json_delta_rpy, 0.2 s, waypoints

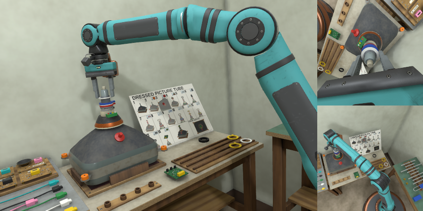R 721 459 310, 1 0 -100, 55 83 0, 50. Camera -206 680 433, 88 -43 -20, -45 -89 -10

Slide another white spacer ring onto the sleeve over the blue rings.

{"arm": {"position": {"x": -0.6, "y": -0.1, "z": -11.1}, "grip": 0.38}}
